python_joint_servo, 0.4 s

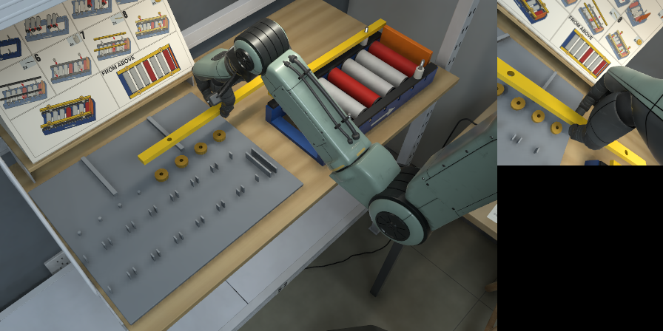R joints -41 13 110 -8 -85 3, 511 359 137, 6 -6 -100, 83 56 1, 5, tips 19 40 148, 21 74 150, 8 54 76, -14 51 67. Torso joints 790. Base. Camera -195 378 855, 60 -7 -80, -12 -99 -1
arm.servo_j([-0.719, 0.221, 1.912, -0.137, -1.484, 0.060])
arm.gripper.move(0.005)
arm.move_thumb(0.019, 0.040, 0.148)
arm.move_index(0.021, 0.074, 0.150)
arm.move_middle(0.008, 0.054, 0.076)
arm.move_ring(-0.014, 0.051, 0.067)
torso.move(0.790)
base.move(0.000, 0.000, 0.000)

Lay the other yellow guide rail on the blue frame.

arm.servo_j([-0.497, 0.111, 2.062, -0.007, -1.517, -0.131])
arm.gripper.move(0.000)
arm.move_thumb(0.021, 0.047, 0.146)
arm.move_index(0.022, 0.068, 0.148)
arm.move_middle(0.008, 0.053, 0.076)
